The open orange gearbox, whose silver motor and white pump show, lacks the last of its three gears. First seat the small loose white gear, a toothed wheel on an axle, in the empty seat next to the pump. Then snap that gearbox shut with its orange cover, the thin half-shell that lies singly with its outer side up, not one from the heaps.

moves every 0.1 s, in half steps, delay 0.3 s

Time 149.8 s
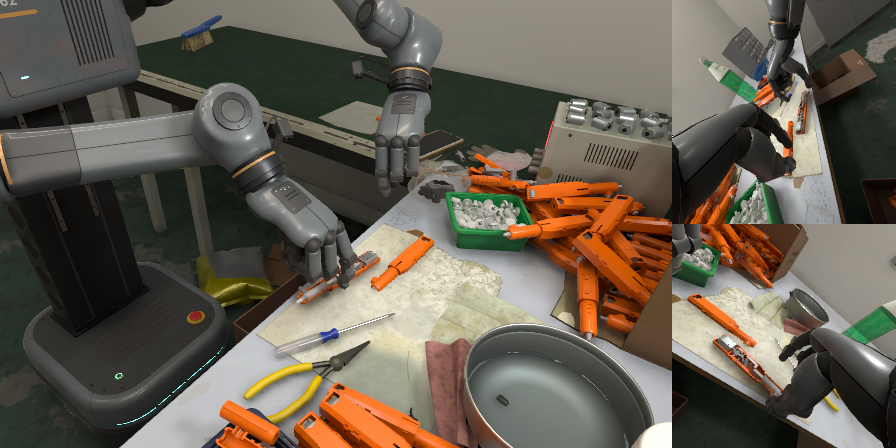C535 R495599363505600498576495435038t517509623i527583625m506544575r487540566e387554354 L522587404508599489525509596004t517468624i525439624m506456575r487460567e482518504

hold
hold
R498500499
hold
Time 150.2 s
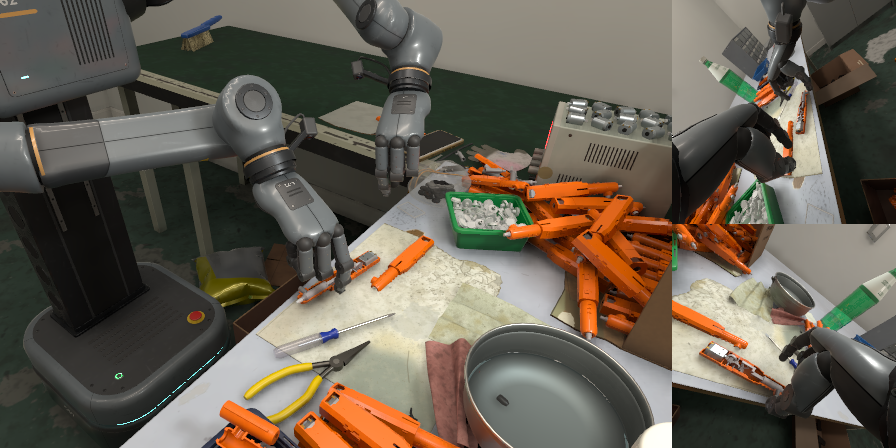C535 R495599364502600497562496422038t517509623i527583625m506544575r487540566e391554357 L522587404508599488525509596004t517468624i525439624m506456575r487460567e482518504

Rt500498501i500503501
Rt500491501i501510501
Rt500484500i502517500
Rt501481498i502517498
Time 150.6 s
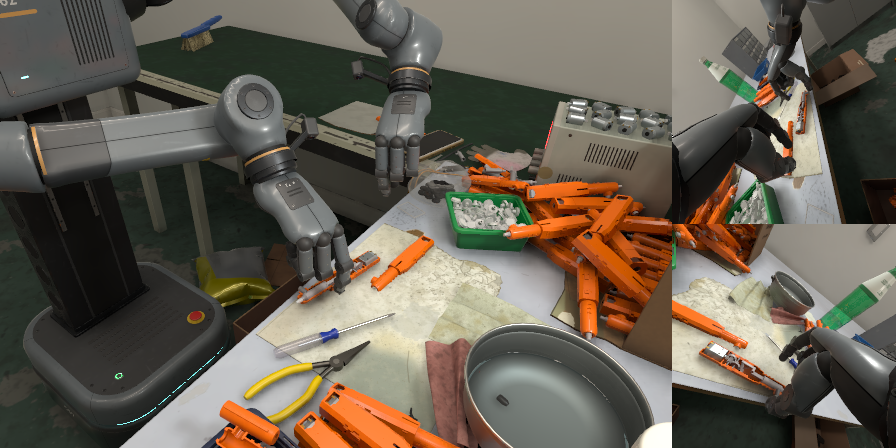C535 R494599364502600497562496422039t517509623i527584625m506544575r487540566e391554357 L522587404508599488525509596004t517468624i525439624m506456575r487460567e482518504

Rt500486498i501511498
hold
hold
hold
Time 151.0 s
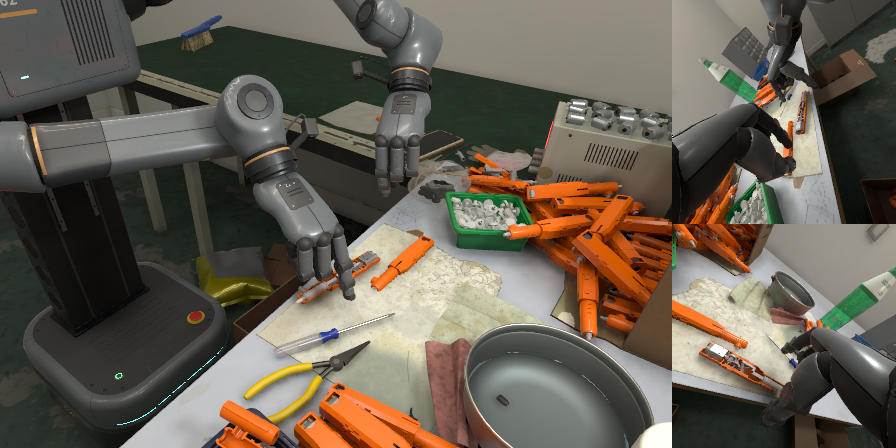C535 R494599364502600497562496422068t517489623i529603625m506544575r487540566e391554357 L522587404508599488525509596004t517468624i525439624m506456575r487460567e482518504

R500510500t500505502i500496501
R500518500t500510502i499490501
R500514500t500515502i499485500
Rt500512499i499488497
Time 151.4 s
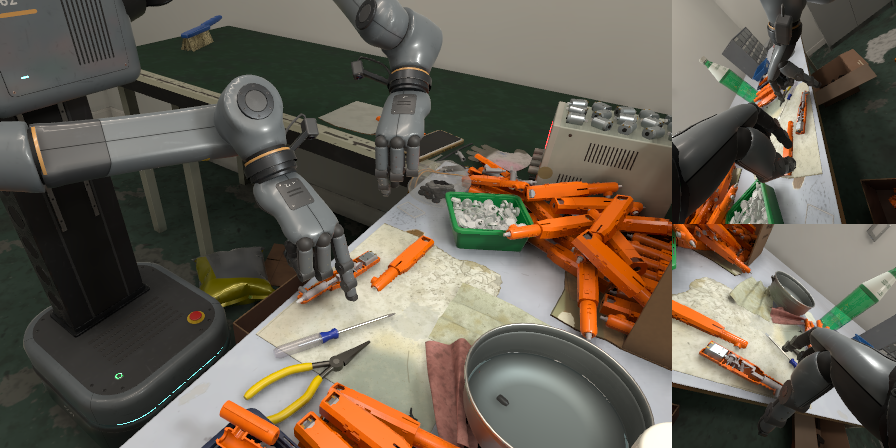C535 R494600364502600497562496422070t517488622i529604624m506544575r487540566e391554357 L522587404508599488525509596004t517468624i525439624m506456575r487460567e482518504

Rt500510494i499489491
Rt500510488i499488485
Rt500511485i499489487
Rt500510489i499490493
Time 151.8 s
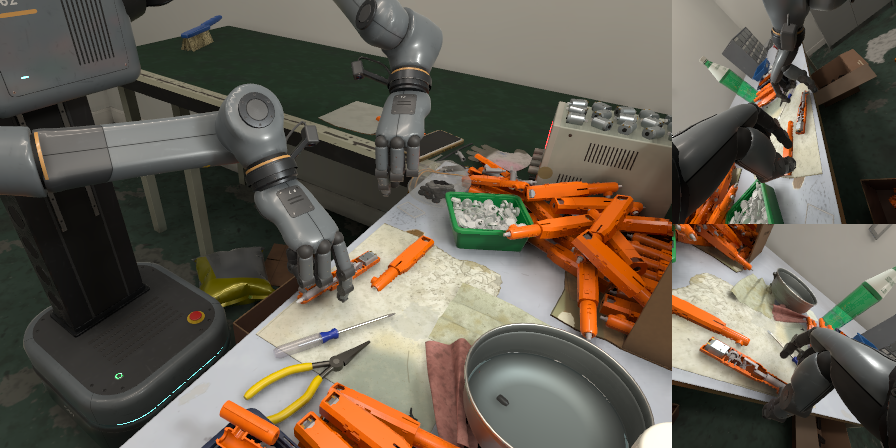C535 R494602364502600497562496422044t517504622i527586622m506544575r487540566e391555358 L522587404508599488525509596004t517468624i525439624m506456575r487460567e482518504

Rt500510494i499490498
Rt500510499i499489500
Rt500511500i499495500
Rt500505500i500499500
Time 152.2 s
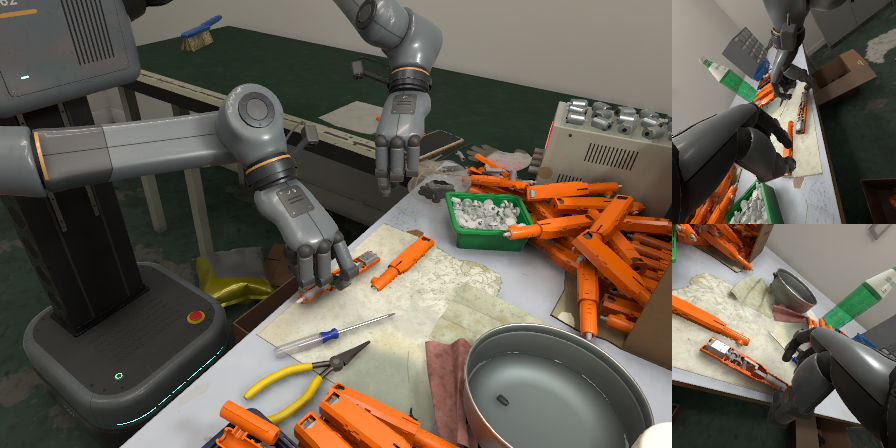C535 R494602364502600497562496422024t517517608i526572609m506544575r487540566e391555358 L522587404508599489525509596004t517468624i525439624m506456575r487460567e482518504

Rt501501499i500496498m500500499r500500499
Rt500495500i500498500m500500501r500500501
Rt500501500m500500501
Rt500502500i500499500m500500501r500500501
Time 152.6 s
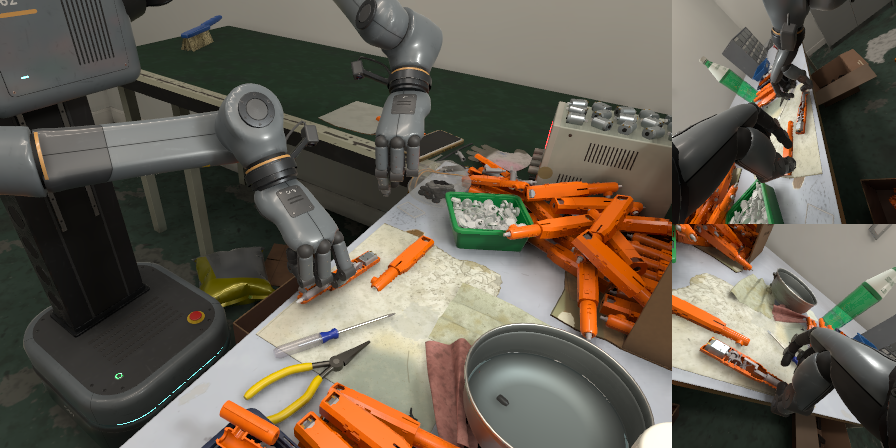C535 R494602364502600497562496422012t517526608i526566609m506544575r487540566e391555358 L522587404508599489525509596004t517468624i525439624m506456575r487460567e482518504

Rt501510497i500492496m500500498r500500498
Rt500501500i500501500m500500499r500500499
Rt500503499i500499500
Rt499498501i500504502m500500501r500500501
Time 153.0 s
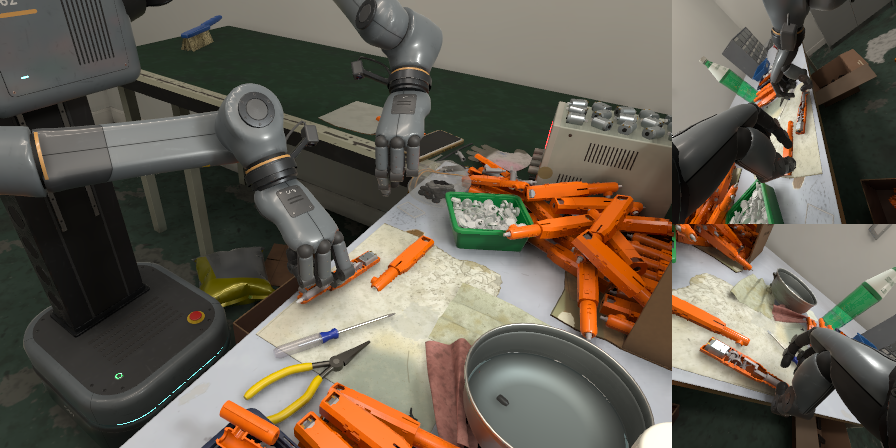C535 R494602364502600497562496422009t518528607i525562608m506544575r487540567e391555358 L522587404508599488525509596004t517468624i525439624m506456575r487460567e482518504

Ri500502501
hold
hold
hold
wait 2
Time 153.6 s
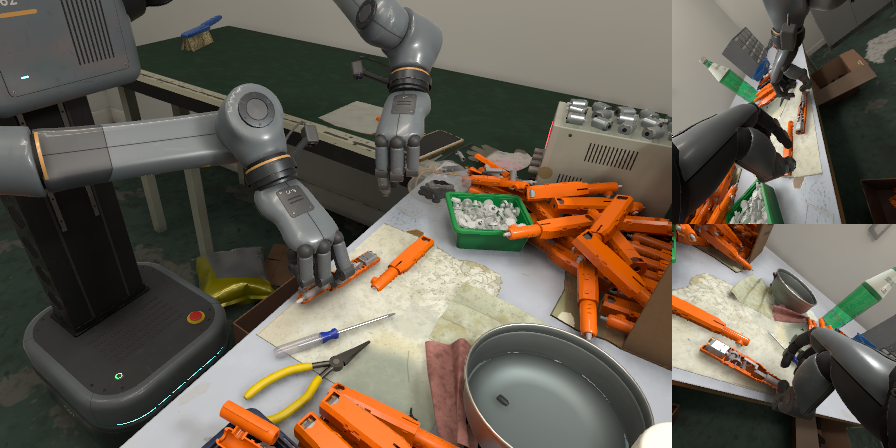C535 R494602364502600497562496422009t517528607i526564609m506544575r487540567e391555358 L522587404508599488525509596004t517468624i525439624m506456575r487460567e482518504

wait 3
R500504500500502500500t500505500i499495500
R500508500502504501500
R500510500501504503500
R498510499501504503500i500498500
R498510499t500499500
R500510500501502503500t501502499i500495498m500500499r500500499
Rt500501500i500499500m500501500r500499500
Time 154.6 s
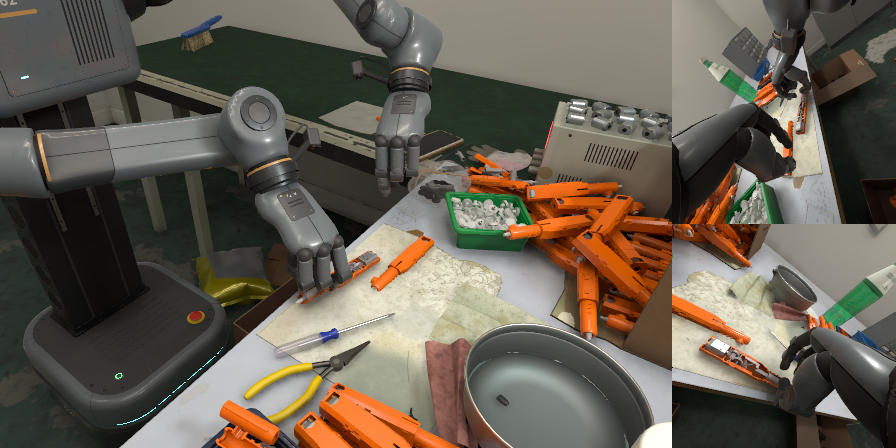C535 R494603364501600498561497420002t517533607i525559609m506544575r487540567e391556359 L522587404508599489525509596004t517468624i525439624m506456575r487460567e482518504

R500500500500502500500t501503499i500497499m500500499r500500499
Rt500500501i500502501m500500501r500500501
hold
hold
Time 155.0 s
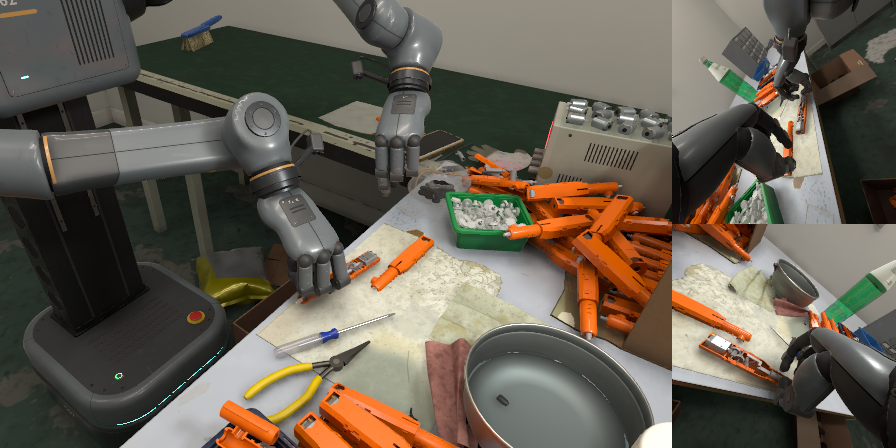C535 R494605364500600498559499420000t518534607i525556608m506544575r487540566e392556359 L522587404508599489525509596004t517468624i525439624m506456575r487460567e482518504

hold
Ri500501500
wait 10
R500504500
R500506500
R500508500
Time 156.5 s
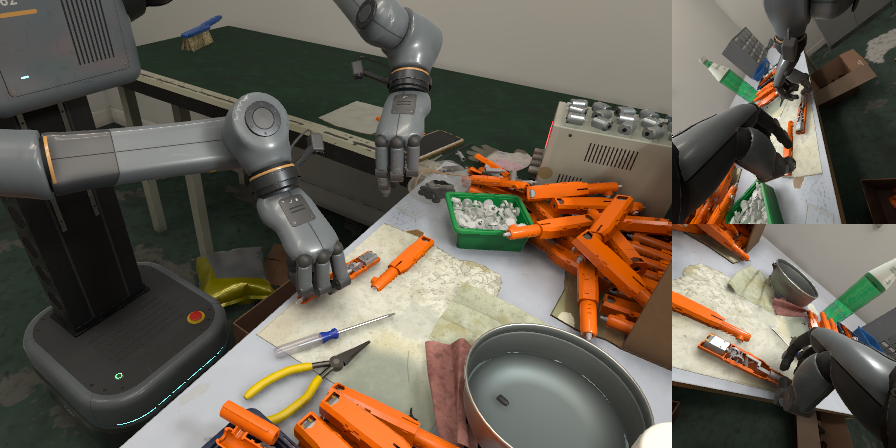C535 R494605364500600498559499419001t518534608i525559609m506544575r487540567e392556359 L522587404508599488525509596004t517468624i525439624m506456575r487460567e482518504

R501508498
hold
hold
hold
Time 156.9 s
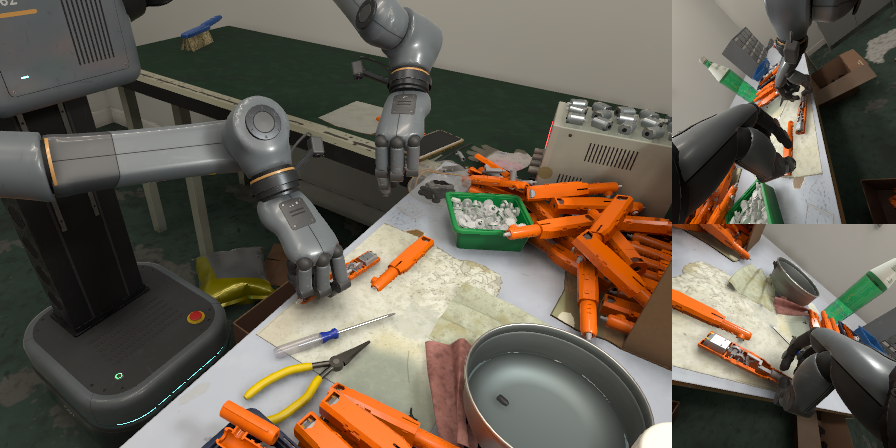C535 R494607363500600498559499419001t518534608i525559609m506544575r487540567e392557359 L522587404508599488525509596004t517468624i525439624m506456575r487460567e482518504

R499500502495500496500
R499502504492500493500
hold
hold
hold
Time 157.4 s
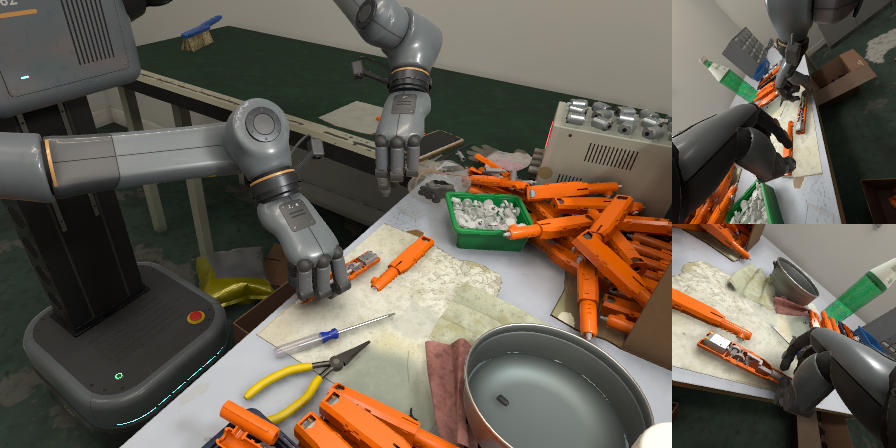C535 R494607364502600496559496419001t518534608i525559609m506544575r487540567e391557359 L522587404508599488525509596004t517468624i525439624m506456575r487460567e482518504

hold
R500502500
R500504500
R500504500
R500500500
hold
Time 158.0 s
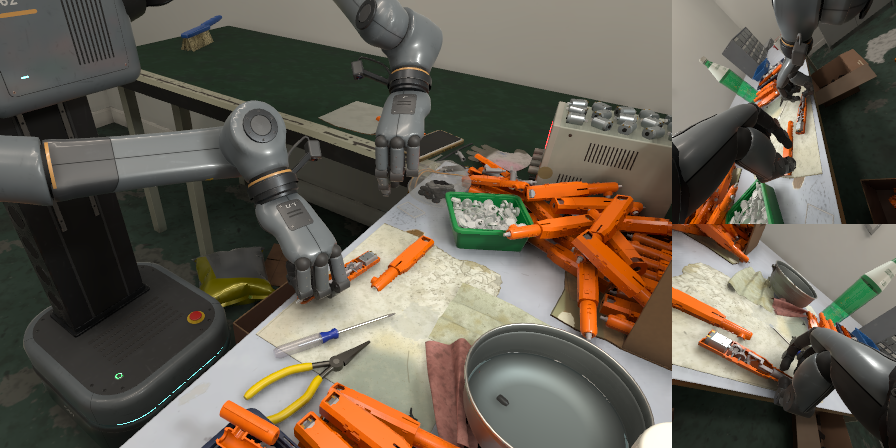C535 R494607364503600495559494419001t518534608i525559609m506544575r487540567e391558359 L522587404508599488525509596004t517468624i525439624m506456575r487460567e482518504

hold
hold
hold
Rt499500500
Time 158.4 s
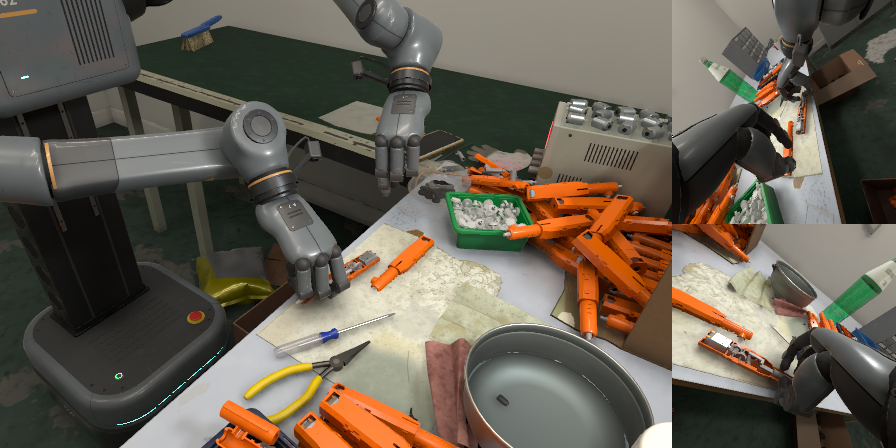C535 R494607364503600495559494419000t517534608i525559609m506544575r487540567e391558359 L522587404508599488525509596004t517468624i525439624m506456575r487460567e482518504

hold
hold
R500502500
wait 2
Rt501501500i500499500
Rt501504500i500495500
hold
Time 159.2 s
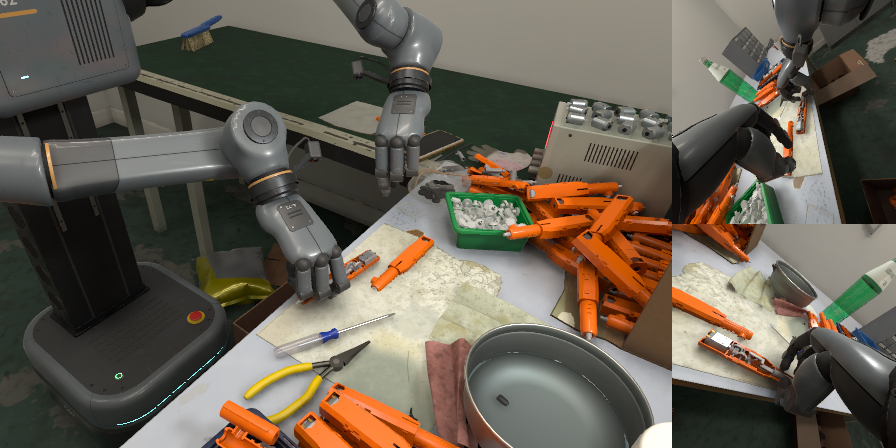C535 R494607364503600495559494419000t517534607i525559609m506544575r487540567e391558359 L522587404508599488525509596004t517468624i525439624m506456575r487460567e482518504

Rt500504500i499495500
Rt500500499i500499499m500500499r500500499
Rt501503498i500497498m500500497r500500497
Ri500497497
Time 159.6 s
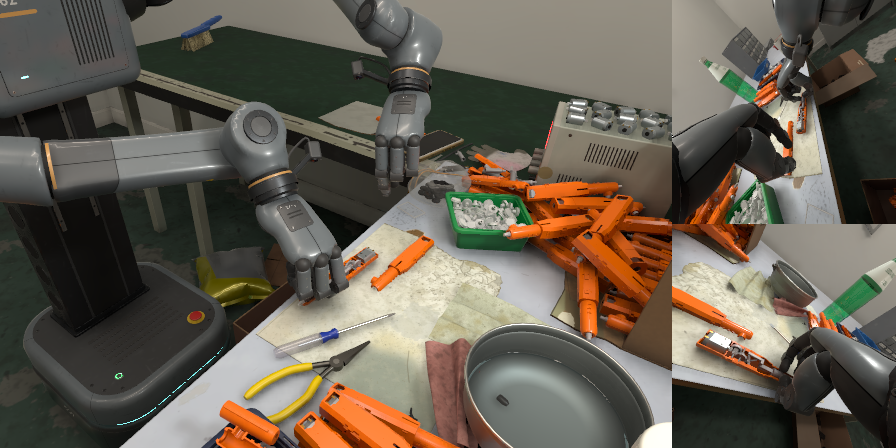C535 R494607364503600495559494419000t517537608i525555610m506544575r487540567e391558359 L522587404508599488525509596004t517468624i525439624m506456575r487460567e482518504

Rt501504498m500500497r500500497
Ri500498499m500500497r500500497
R501502498i500499500m500500497r500500497
Ri500499500m500500497r500500497
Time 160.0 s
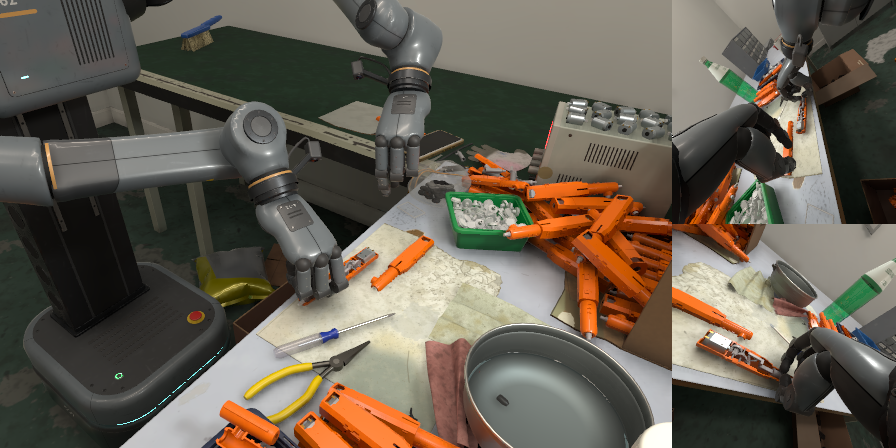C535 R494607364503600495559494419000t518539606i525553607m506544572r487540564e391558359 L522587404508599488525509596004t517468624i525439624m506456575r487460567e482518504

Rm500500497r500500497
Ri500499500m500500497
Rm500500497r500501498
hold
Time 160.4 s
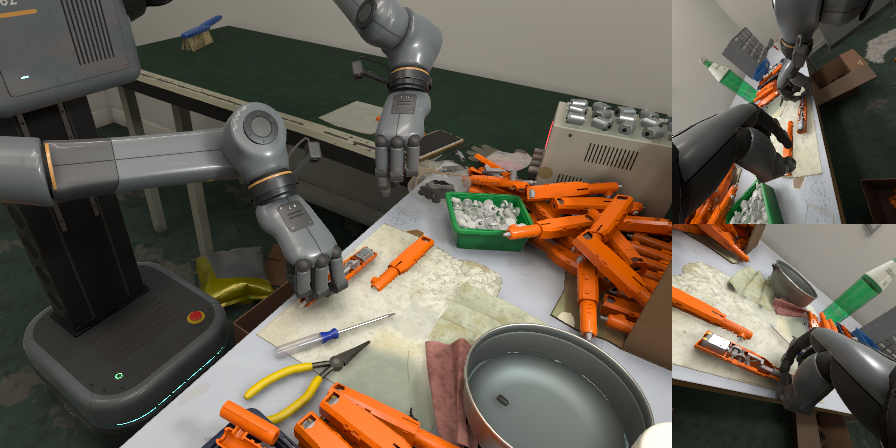C535 R494608364503600495559494419000t518539606i524552607m506544569r487540560e391558359 L522587404508599488525509596004t517468624i525439624m506456575r487460567e482518504

Rt500497502i500498502m500500508r500500508
Rt500500501i500500501r500499507
Rt500503500i500499500m500500504r500500503
Ri500499499m500500497r500500497
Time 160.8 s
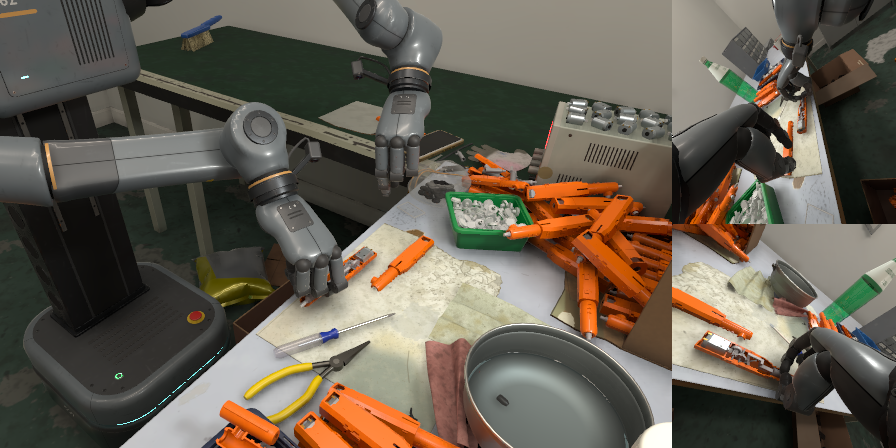C535 R494608364503600495559494419000t518539606i524552607m506544567r487541560e391558359 L522587404508599488525509596004t517468624i525439624m506456575r487460567e482518504

Rm500500497r500500497
Rt500503499m500500497r500500497
Rm500500497r500500497
hold
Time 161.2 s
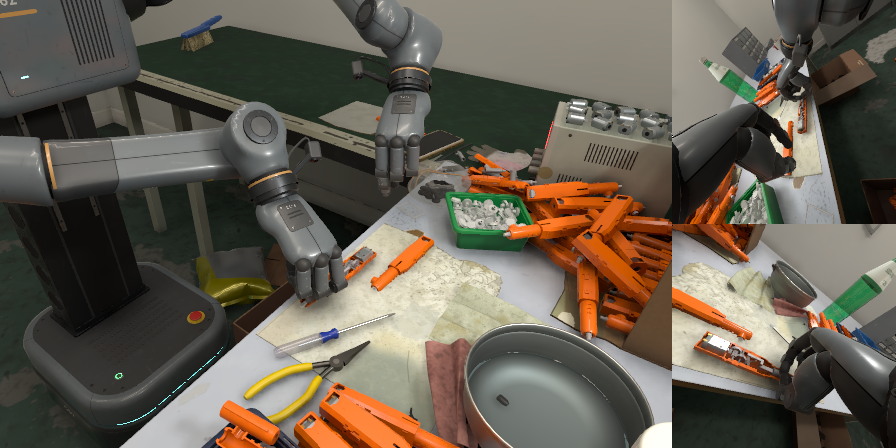C535 R494607364503600495559494419000t517540607i524551607m506544570r487540562e391558359 L522587404508599488525509596004t517468624i525439624m506456575r487460567e482518504

Rm500500497r500501498
hold
Rm500501498r500501499
hold
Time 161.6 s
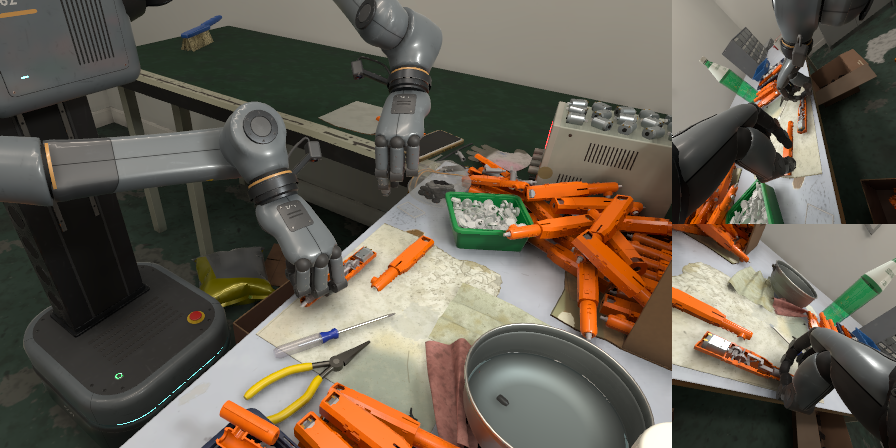C535 R494607364503600495559494419000t517540607i524551607m506544567r487541559e391558359 L522587404508599488525509596004t517468624i525439624m506456575r487460567e482518504

R500500500m500500502r500500502
R500498500m500499504r500499503
R500496500m500499504r500499504
R500494500i500498500m500500503
R500490500t501503499i500497499
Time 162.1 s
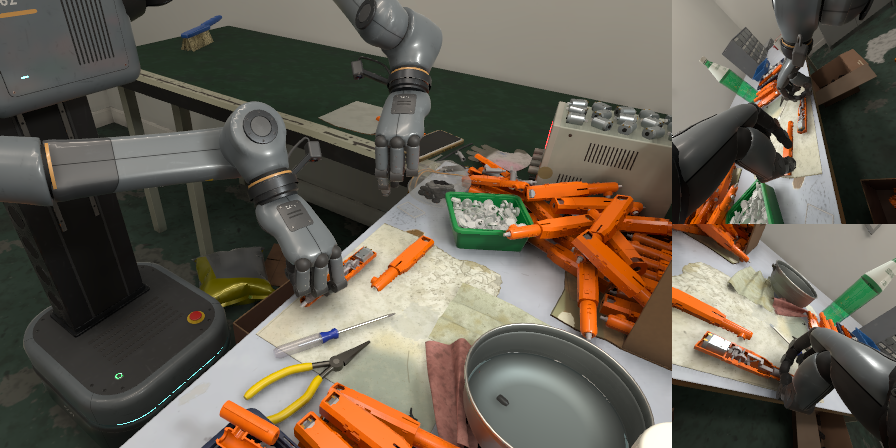C535 R494607364503600495559494419000t517540607i524551607m506544567r487541560e391558359 L522587404508599488525509596004t517468624i525439624m506456575r487460567e482518504

R500482500t501504498
R500480500i500496498
R500488500t501505498i500495498
R500496500t501505497i500495497
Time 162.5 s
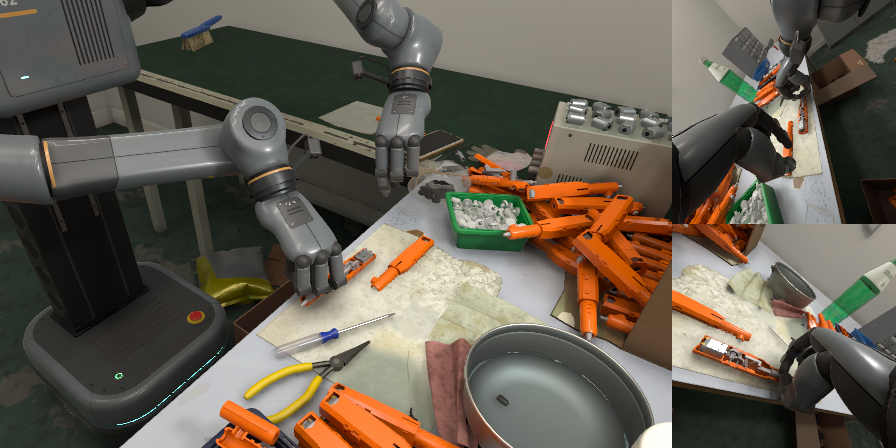C535 R494605363503600495559494419000t517540607i524551608m506544570r487541563e391557359 L522587404508599488525509596004t517468624i525439624m506456575r487460567e482518504

R500500500t501506497i499495497m500500499r500500499
R500492500t501504498i500496498m500500497r500500497
R498478499500498500500t501501500i500499500
R498474499500488500500t501500500i500501500r500501498
R497482501500476500500i500500499r500501500
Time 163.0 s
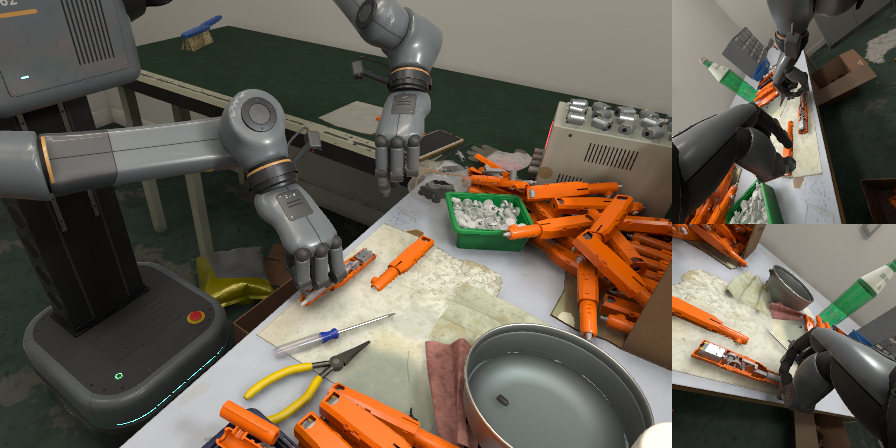C535 R494603363503600495559494419000t517541607i524550608m506544570r487541562e391556359 L522587404508599489525509596004t517468624i525439624m506456575r487460567e482518504

R496492499500468500500t500501499i500499499m500500501
R496498501501464503500r500500501
R496498501501464503500
R496498499502466501500
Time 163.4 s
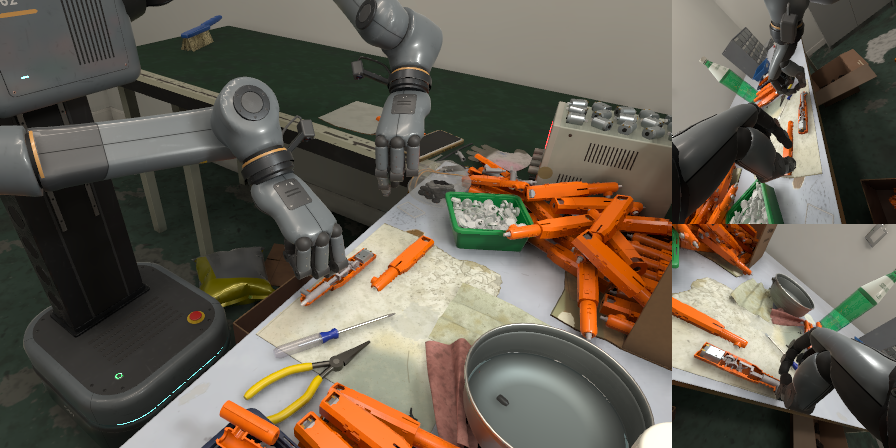C535 R494599364504600495568494427000t517540607i524552608m506544568r487541560e387555355 L522587404508599488525509596004t517468624i525439624m506456575r487460567e482518504

R494498498502466501500e475488479
R494500498502466501500
R496498499500466500500
R496498499500466500500t501502500i500498500
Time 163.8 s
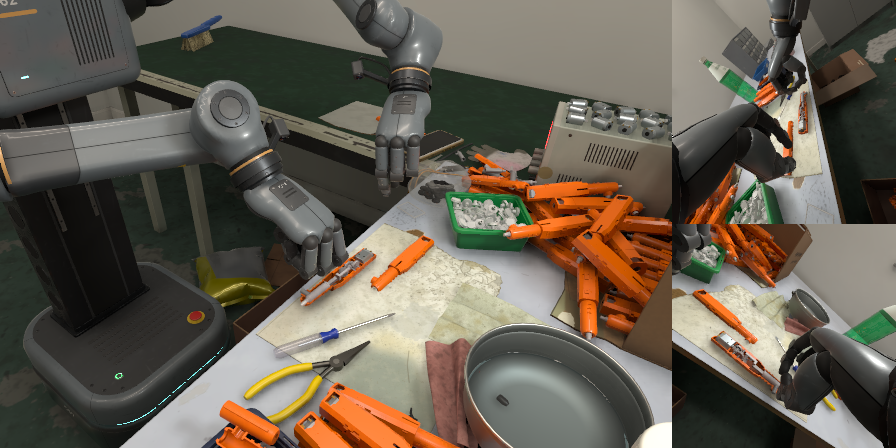C535 R493599363504600497584495445000t517540607i524551608m506544568r487541561e384554352 L522587404508599488525509596004t517468624i525439624m506456575r487460567e482518504

R496498501502464501500
R496498501502464501500
R496498499502466501500
R496500499501466503500i500498499
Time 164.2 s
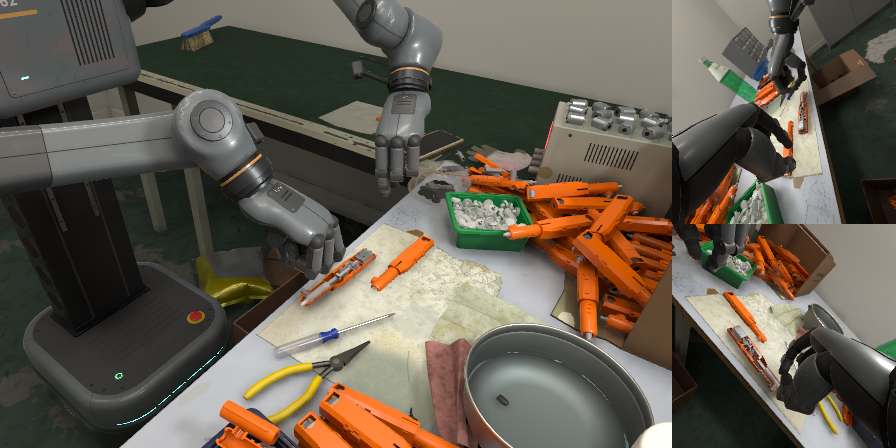C535 R492598363504600498596496473000t517540607i524551608m506544568r487541561e378551348 L522587404508599488525509596004t517468624i525439624m506456575r487460567e482518504

R496498499499466502500
R496498499500466500500e498478493
R494498498502466501500
R494500498501466503500i500499499
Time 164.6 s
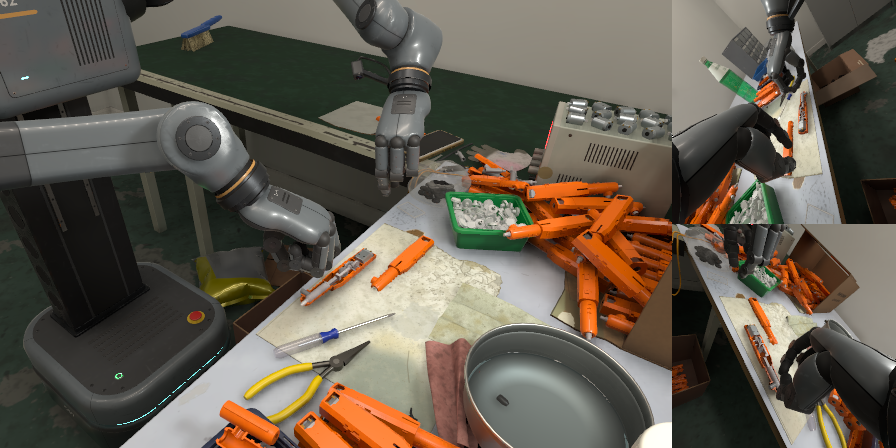C535 R491598363503600500600497499000t517540608i524551609m506544568r487541561e377548346 L522587404508599488525509596004t517468624i525439624m506456575r487460567e482518504

R496498499501464503500
R496498499499464502500
R496498499500466500500
R496498501502466501500
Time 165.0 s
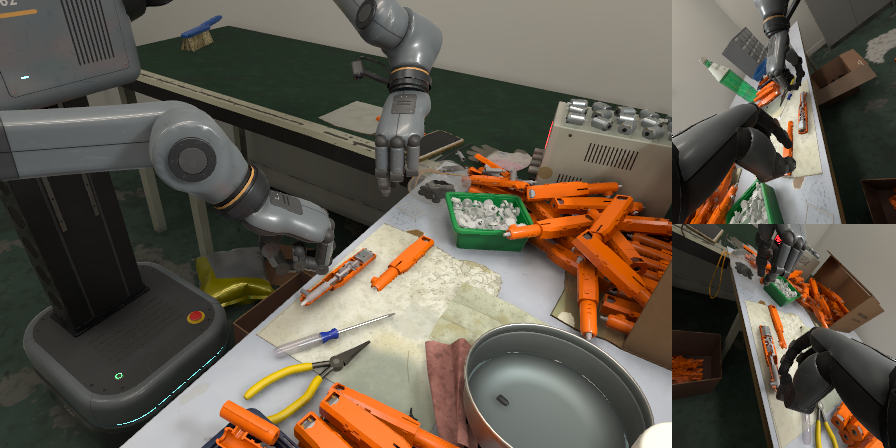C535 R490598363502600502597497525000t517540608i524551609m506544568r487541561e378544346 L522587404508599489525509596004t517468624i525439624m506456575r487460567e482518504

R497498501502474501500
R500498500500488500500
R500500500
hold
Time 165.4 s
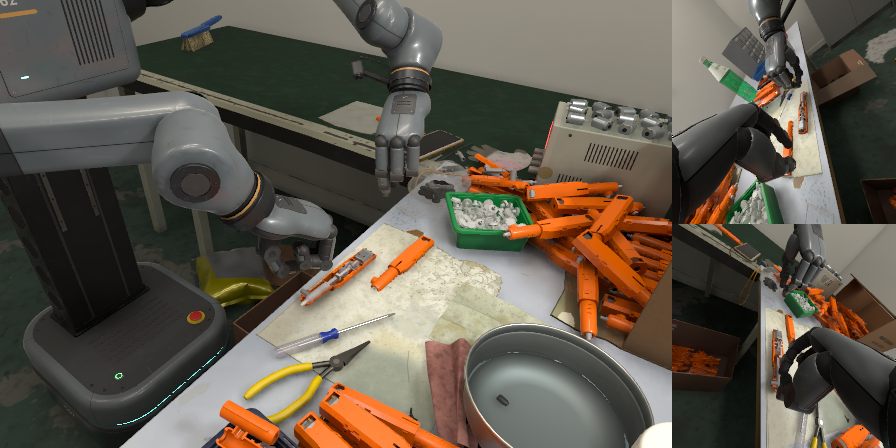C535 R489597363502600503587497549000t517540608i524551609m506544568r487541561e381544347 L522587404508599489525509596004t517468624i525439624m506456575r487460567e482518504

hold
Rt500500501i500501502
Rt500492508i501513512m500500501r500500501
Rt497473516i503534518m500500503r500499503
Rt500459515i504544513m500500505r500499504
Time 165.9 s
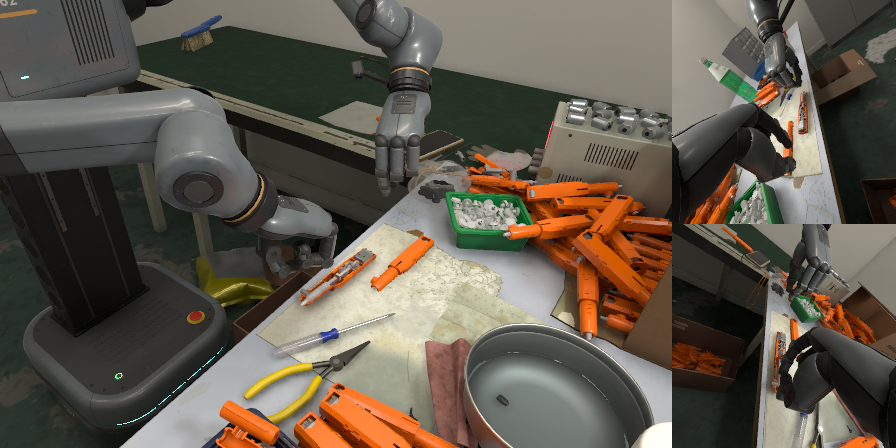C535 R489597363502600503585497552000t517540608i524552609m506544568r487541561e381544347 L522587404508599488525509596004t517468624i525439624m506456575r487460567e482518504

Rt501460507i503537503m500500505r500499505
Rt502472499
Rt501485496i501510497
Rt500493498
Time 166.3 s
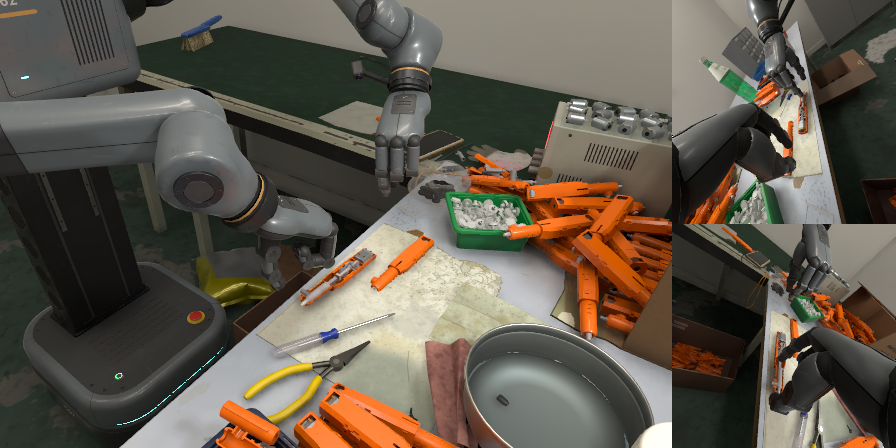C535 R489597363502600503586497552052t516502625i528596626m506544573r487540565e381544347 L522587404508599488525509596004t517468624i525439624m506456575r487460567e482518504

hold
R500502500t500510502i499493501
R500512500i498486502
R500518500t500511501i498485501
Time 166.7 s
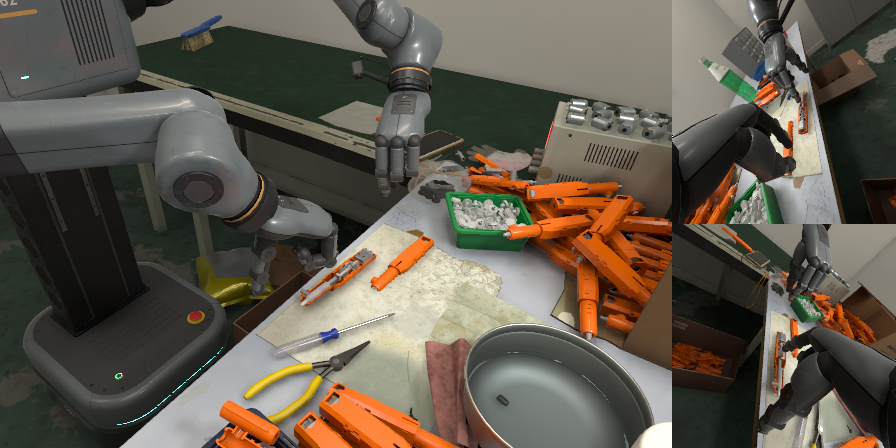C535 R489597363502600503586497552071t517487622i529605624m506544574r487540567e381544347 L522587404508599488525509596004t517468624i525439624m506456575r487460567e482518504

Rt500511500i499488500
Rt500510500i499490500
Rt500511500i499489500
Rt500512500i499489500
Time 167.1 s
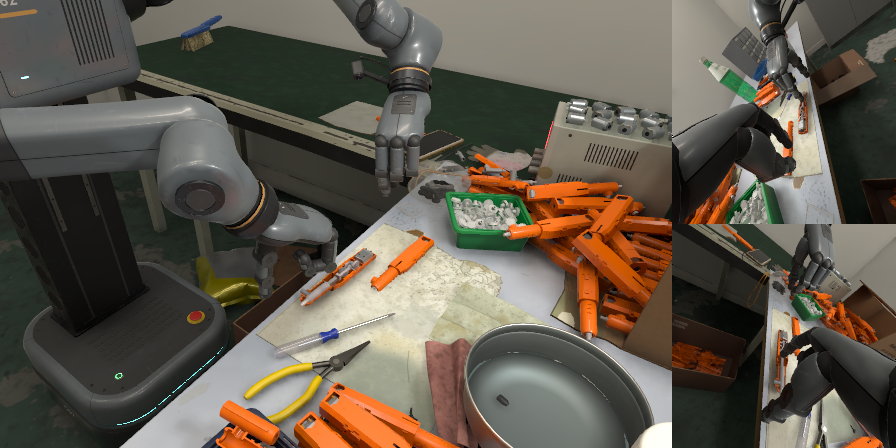C535 R489600363502600503585497552049t517501624i527589625m506544574r487540567e381545347 L522587404508599489525509596004t517468624i525439624m506456575r487460567e482518504

Rt500510500i499489500
Rt500509500i499488500
Rt500507500i499488500
Rt500508500i499493500
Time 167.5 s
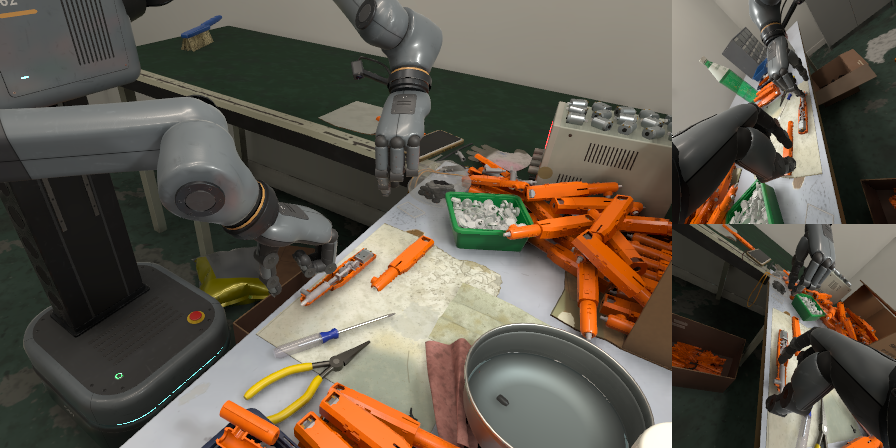C535 R489600363502600503586497552029t517514624i526576625m506544574r487540567e381545347 L522587404508599488525509596004t517468624i525439624m506456575r487460567e482518504

Rt500510500i500495500
Rt500505499i499492498
Rt500501500i500499500
Rt500503500i500501500
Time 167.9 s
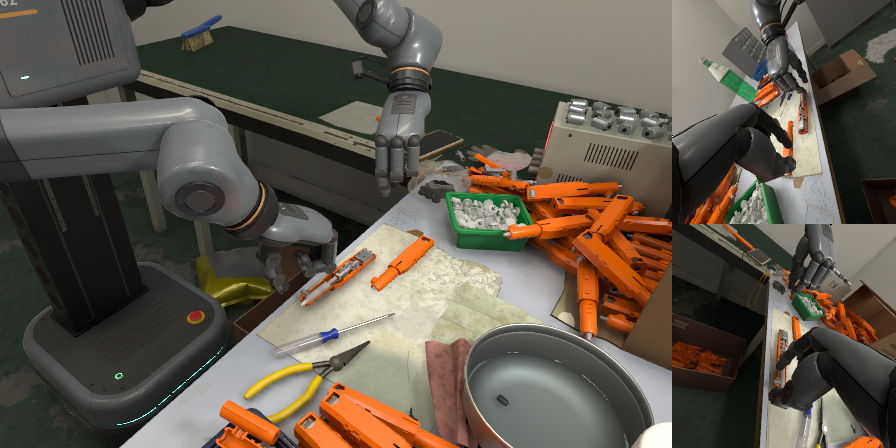C535 R489600363502600503586497552014t517524624i525565625m506544574r487540567e381545347 L522587404508599488525509596004t517468624i525439624m506456575r487460567e482518504

Rt501511497i500492497m500500499r500500499
Rt500501500i500501500m500500501r500500501
Rt499500500r500500501
Rt499497501m500500501
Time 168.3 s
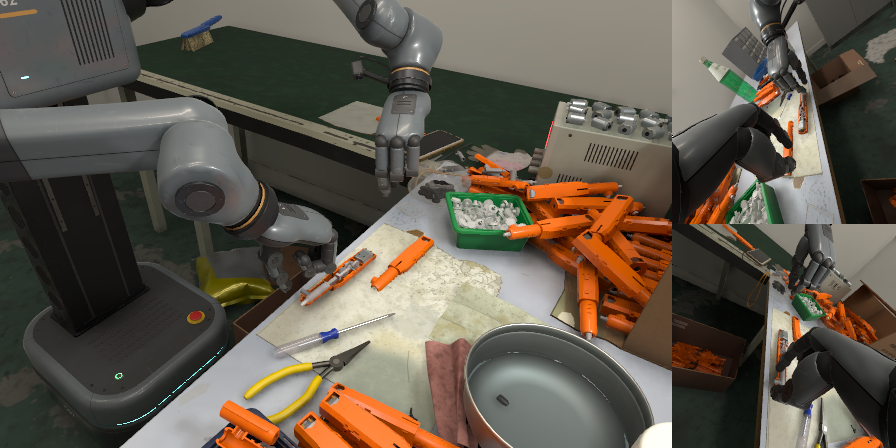C535 R489600363502600503586497552007t517529623i525561624m506544574r487540566e381545347 L522587404508599488525509596004t517468624i525439624m506456575r487460567e482518504

hold
Rr500500499
hold
hold
hold
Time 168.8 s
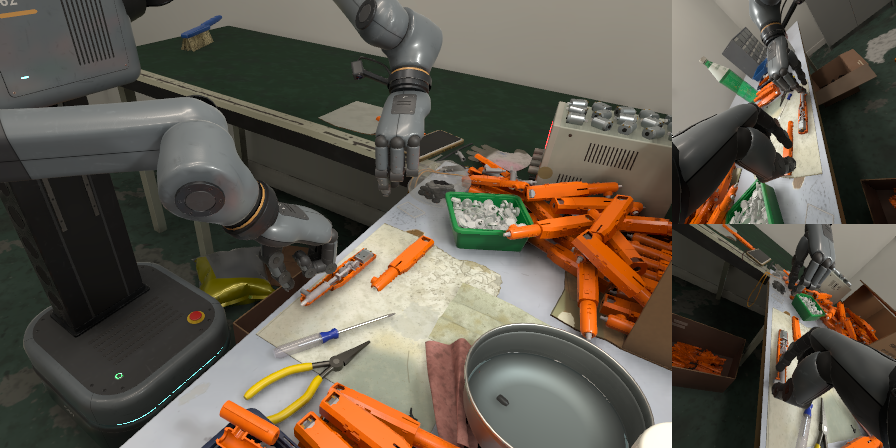C535 R489600363502600503586497552008t517529623i525563625m506544575r487540566e381545347 L522587404508599488525509596004t517468624i525439624m506456575r487460567e482518504

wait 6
R500508500i500499500
R500514500t501507499i500493498m500500499r500500499
R502516501t500502500i500498500r500500501
R503514499t501506498i500494498r500500499
R501510498t501513496i499487495m500500497r500500497
R500508500t500498501i500502501m500500501r500500501
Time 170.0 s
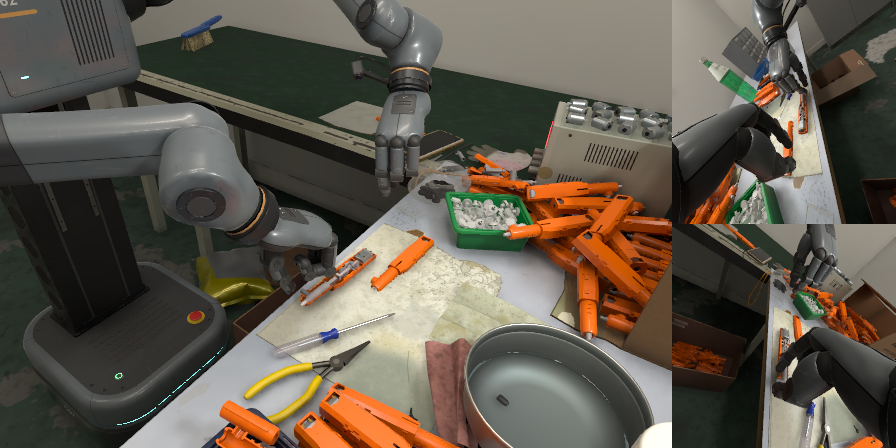C535 R489602363502600503585497552002t517533623i525559624m506544575r487540566e381546348 L522587404508599489525509596004t517468624i525439624m506456575r487460567e482518504

R499508502m500500501r500500501
R499508502r500500502
hold
R500502500
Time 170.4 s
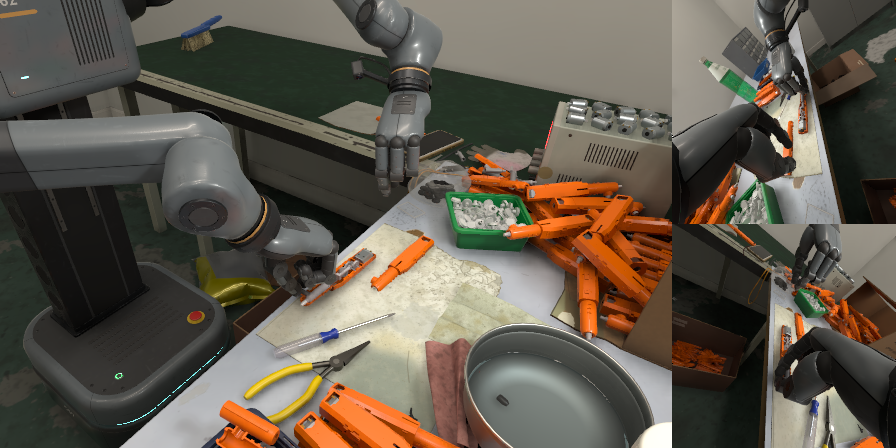C535 R489604363501600503586497552000t517535623i524558624m506544574r487540566e381547348 L522587404508599488525509596004t517468624i525439624m506456575r487460567e482518504

hold
hold
R502500501
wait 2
R501498498
